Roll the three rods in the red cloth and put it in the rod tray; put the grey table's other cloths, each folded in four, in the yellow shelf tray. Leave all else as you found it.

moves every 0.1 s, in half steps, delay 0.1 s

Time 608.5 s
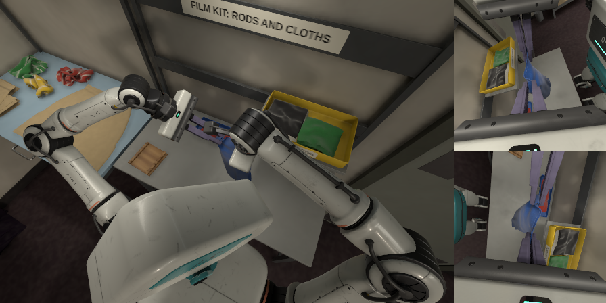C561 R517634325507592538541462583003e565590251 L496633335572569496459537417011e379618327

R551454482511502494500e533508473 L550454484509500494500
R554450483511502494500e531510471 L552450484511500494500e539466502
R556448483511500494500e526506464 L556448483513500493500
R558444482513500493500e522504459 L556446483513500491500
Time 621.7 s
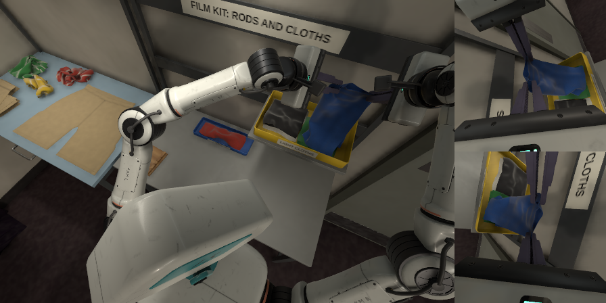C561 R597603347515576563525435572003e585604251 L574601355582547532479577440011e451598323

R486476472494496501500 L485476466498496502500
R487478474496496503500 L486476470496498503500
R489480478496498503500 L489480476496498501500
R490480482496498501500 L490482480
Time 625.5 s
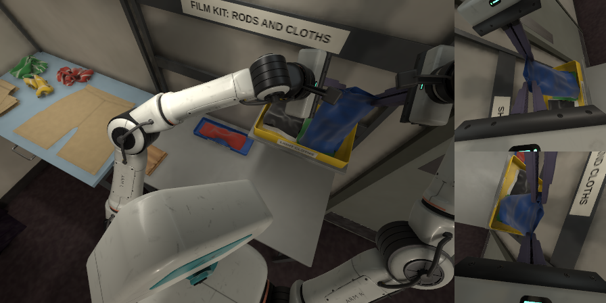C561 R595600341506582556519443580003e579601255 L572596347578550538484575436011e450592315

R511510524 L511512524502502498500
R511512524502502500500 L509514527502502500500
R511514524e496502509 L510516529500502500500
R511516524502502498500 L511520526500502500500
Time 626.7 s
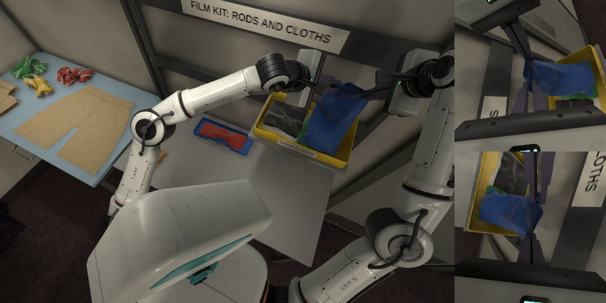C561 R602611357511580559524440577003e579606262 L579609364581548535481577439011e456602325

R510522518502504500500 L511520522500504500500
R509522516502504500500 L510522520500504500500
R509520515 L509520516500504500500
R507520515500504500500 L507518517500504500500
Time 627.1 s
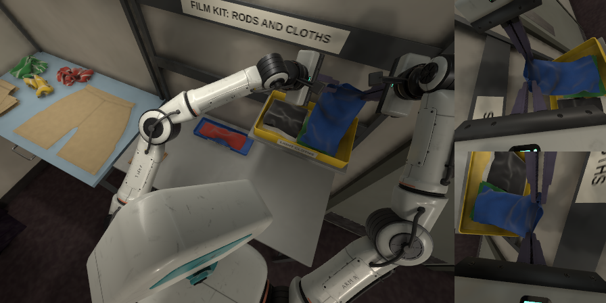C561 R604616361513579560526439575003e582609263 L581613369582548532479577440011e458607329

R505518513 L507518515
R504518511500502500500 L507518513500502500500
R506516509502502500500 L507516513500502500500
R505514507502504500500 L504514511498502500500
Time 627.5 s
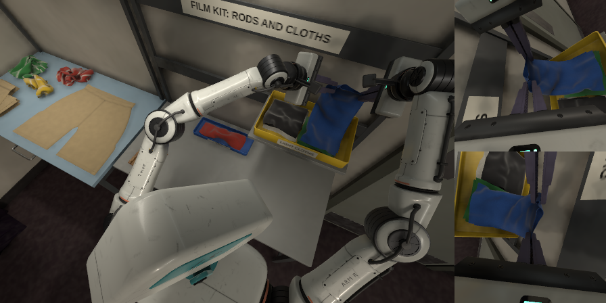C561 R605620364514579559527439574003e583611264 L583617372582548530478577440011e460610331

R503514505 L504514507498502500500
R503512505 L504512507500502500500
R503512505498502500500 L504510507500502500500
R503510505 L503510505
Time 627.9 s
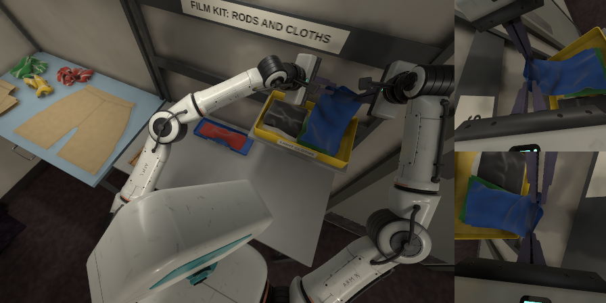C561 R606623365516579560529438573003e584612264 L584620374583548529477576440011e461613332

R501508504 L501510506498502500500
R500508502 L501508504
R502506502 L503506504
R502504502500502500500 L501506504
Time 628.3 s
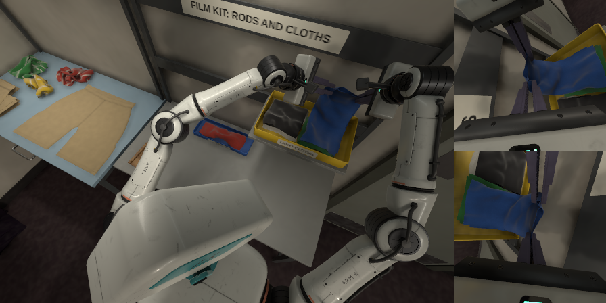C561 R607625366516579559529439574003e584613265 L585622375583548527475576440011e462614333

R500504502e499496494 L500506502
R498506502 L500504502
R500502500 L500502502
hold
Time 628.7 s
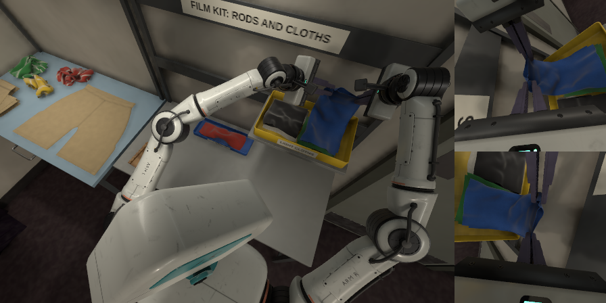C561 R607626367517579559530439573003e584613264 L585623376583548527476576439011e462615333

hold
hold
R500502498 L500502498500502502500
R499504496500502500500 L500504498500504502500
R499506496500504500500 L499508496502504502500
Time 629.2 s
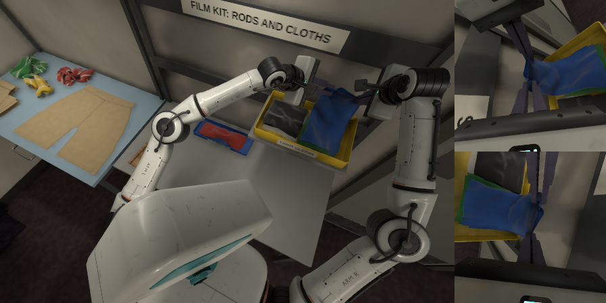C561 R607626366517579559530439573003e585613264 L585624376583549527475576440011e462615333

R499506494500504500500 L497508495502504502500
R496508493500504500500 L497508495503506504500
R496508491500504502500 L498510490505508503500
R496510491498506502500 L498512488505510503500e491496504
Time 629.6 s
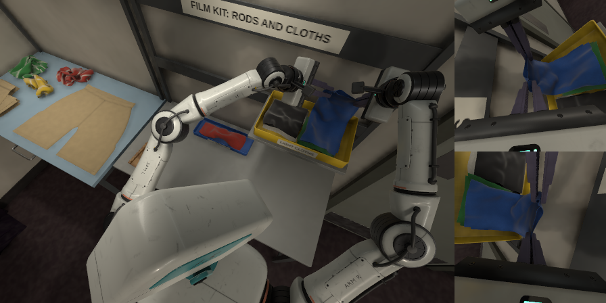C561 R606628365519579558532439572003e587613262 L584625375583550525472576442011e461616334

R495512487498506502500 L494512489505510505500e490496502
R493514485498504500500 L491512485507512507500
R493514483 L490512480507514507500
R492514481 L487512476508516509500
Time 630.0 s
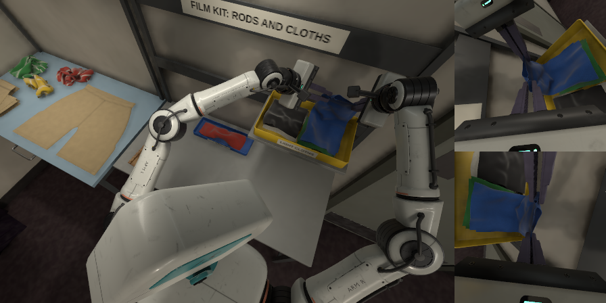C561 R605630363520580557535440571003e589614259 L583628372583551520464578448011e459615335

R489514478498500502500 L486512472510518508500
R489514478 L486512470510520510500
R489516478496500503500 L484516471510522510500
R489520476 L484520471510522510500
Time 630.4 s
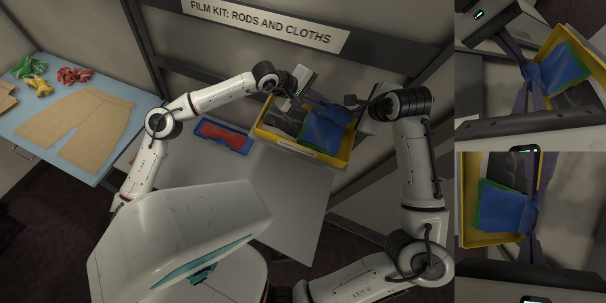C561 R603634358520580557536440572003e593615254 L580631366582556513453579460011e456616337

R487524476496500501500 L482520471512522510500
R487524476496500501500 L484524471512522510500
R489526478495500503500 L484526473512522510500
R490528480495500503500e507502484 L487526476510520510500
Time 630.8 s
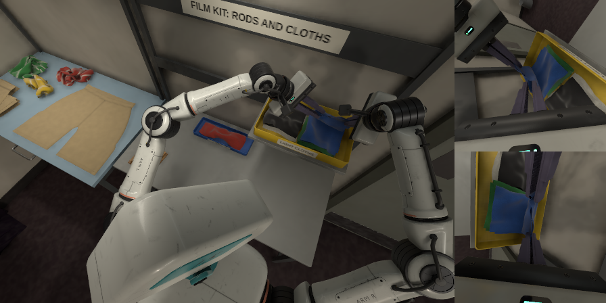C561 R601638353520581555536442573003e596617249 L577635360579561505442578476011e454617339

R490528482495500503500 L487528476510518510500
R493526483495500503500 L489526478510518508500
R493528485493500504500 L490526482508518509500
R494528489495500503500 L493524487507514507500
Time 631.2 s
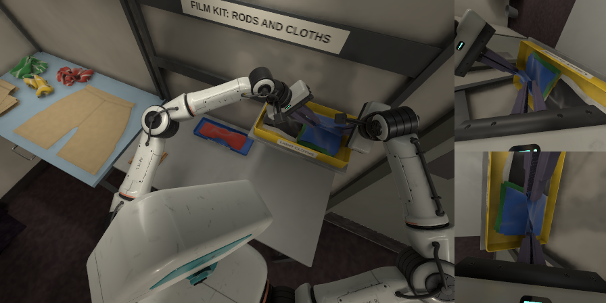C561 R599644349518584552538446575003e598618246 L574641355575566499434575491011e453618340

R496524491495500503500 L494522491505510505500
R496520493 L495520493505508505500
R497518495496500501500 L495516493505506503500
R497516496 L497514495503506504500
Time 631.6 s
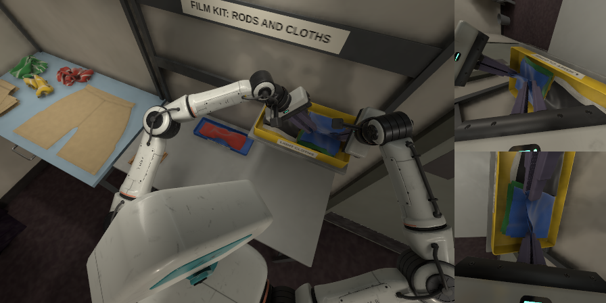C561 R598650347516586549539449577003e599620245 L573646352572569495431572500011e453620341

R499512496498500502500 L497512496
R500512498 L500510498500504502500
R500510498498500500500 L500510498
R500508498 L500506498502502502500
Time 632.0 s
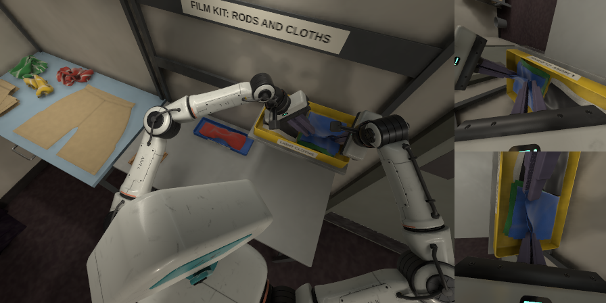C561 R597653346515587547539451578003e600621245 L572649351571570494430571504011e453621342

L498504500
R500502500
L500502500
hold
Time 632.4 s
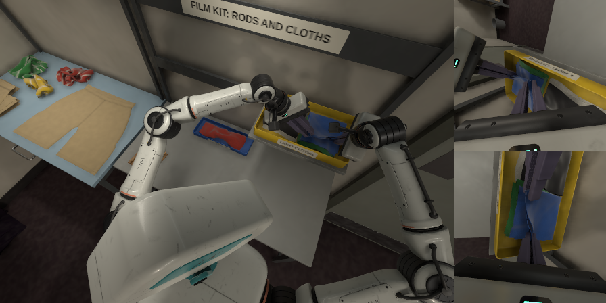C561 R597654346516587547539451578003e600621245 L572650351570571494429570506011e453621342

hold
hold
R499500496500500500517 L500496498500500500514
R497500495498500500500 L497494496
R497500495495500503500 L497494496
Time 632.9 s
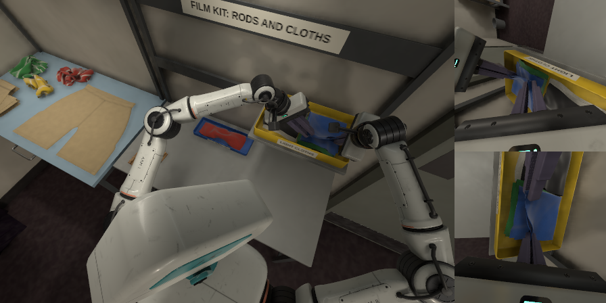C561 R597654345516587547539451578003e600621245 L572650351570571494429570506011e453621342

R497500495491500506500 L496496499
R497502495489500506500 L496496501
R497502495489500504500 L496496499
R497500495489500504500 L496496499
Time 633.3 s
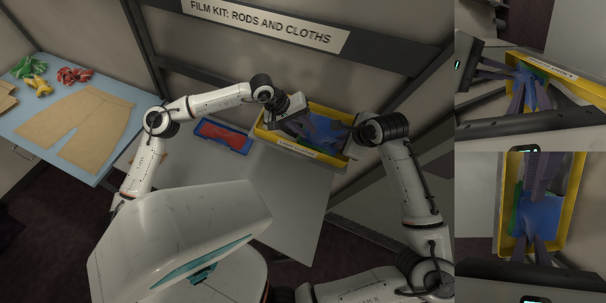C561 R596654344513590542541457581020e599621247 L571649351570571494429570505025e452621342

R497502495487500507500 L494498501
R497502495487500507500 L492498502
R496504493487500507500e485488519 L492498502
R498504490487500507500 L492496502
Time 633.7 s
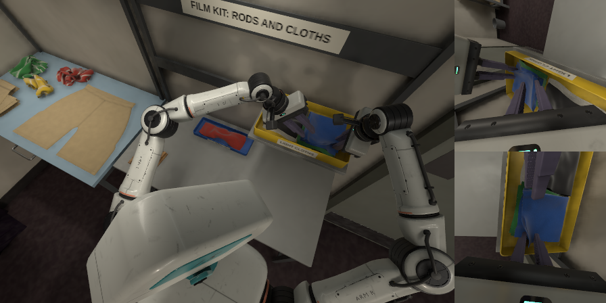C561 R596654343508594533542467584020e597619252 L570648351570571494429570506025e451620342

R498502490487500507500 L492496502
R496502493487500507500 L492496502
R495502493489500504500 L492496502
R496502493489500504500 L493494504
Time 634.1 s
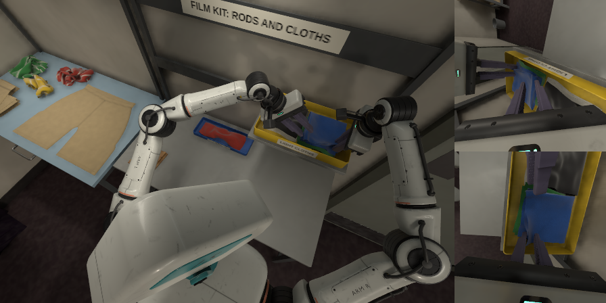C561 R595655341503597523543478587020e594618256 L568647351570571494429570506025e449620343

R498502490489500504500 L493494504
R499502494489500506500 L491494504
R499500496491500504500 L490492502
R500490498496500501500 L490484502
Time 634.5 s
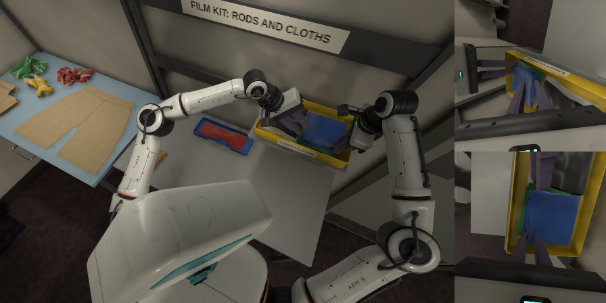C561 R594655339499599515544487589020e591618260 L566646352570571494429570506025e448620343

R500478500502500498500 L490476502
R500466500505500497500 L488470502
R500460500507500496500 L486470501
R500462500509500496500 L485470499
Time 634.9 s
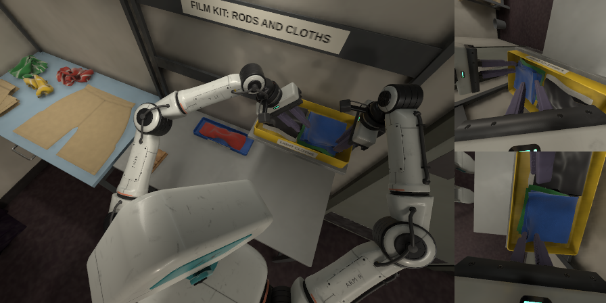C561 R594651339500599515544487589020e589616261 L564641352570571494429570506025e447618342

R500466498511500494500 L485470497
R497466496513500493500 L487472495e488482492
R495466497513500493500 L484474491
R495468495513500495500 L482474489
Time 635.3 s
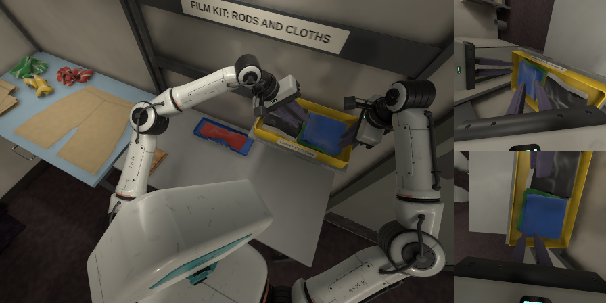C561 R594643339504597523543478587020e590613257 L561635352570571494429570505025e445615341

R495472493511500496500e503488473 L482476491
R497482496 L489484496
hold
R500500502500500500500
